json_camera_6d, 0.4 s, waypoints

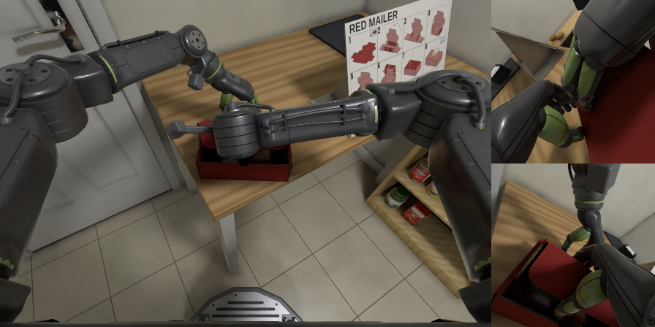R -24 -66 576, 0 39 92, 4 -92 39, 88, tips 15 -3 126, 21 99 125, 4 100 125, -12 97 121, -28 96 107. L -17 -122 654, 1 64 77, -100 6 -4, 37, tips 15 -21 124, 21 -72 125, 4 -73 125, -13 -73 121, -27 -75 110. Base. Head 0 54. Camera 1330, 0 -58 -81
{"right": {"position": [-0.024, -0.066, 0.576], "rotation": [-0.999, -0.034, 0.020, 0.039, -0.921, 0.389], "gripper": 0.088, "thumb": [0.015, -0.003, 0.126], "index": [0.021, 0.099, 0.125], "middle": [0.004, 0.100, 0.125], "ring": [-0.012, 0.097, 0.121], "little": [-0.028, 0.096, 0.107]}, "left": {"position": [-0.017, -0.122, 0.654], "rotation": [0.072, 0.768, -0.637, -0.997, 0.058, -0.042], "gripper": 0.037, "thumb": [0.015, -0.021, 0.124], "index": [0.021, -0.072, 0.125], "middle": [0.004, -0.073, 0.125], "ring": [-0.013, -0.073, 0.121], "little": [-0.027, -0.075, 0.110]}, "base": [0.000, 0.000, 0.000], "head": [0.000, 0.944]}

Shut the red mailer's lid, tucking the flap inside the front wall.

{"right": {"position": [-0.023, -0.053, 0.584], "rotation": [-0.999, -0.033, 0.020, 0.039, -0.829, 0.558], "gripper": 0.077, "thumb": [0.015, -0.001, 0.126], "index": [0.021, 0.095, 0.126], "middle": [0.004, 0.098, 0.125], "ring": [-0.012, 0.094, 0.121], "little": [-0.028, 0.095, 0.107]}, "left": {"position": [-0.016, -0.129, 0.655], "rotation": [0.073, 0.765, -0.640, -0.997, 0.059, -0.043], "gripper": 0.049, "thumb": [0.019, -0.014, 0.124], "index": [0.021, -0.079, 0.125], "middle": [0.004, -0.077, 0.125], "ring": [-0.013, -0.078, 0.122], "little": [-0.027, -0.079, 0.110]}, "base": [0.000, 0.000, 0.000], "head": [0.000, 0.944]}
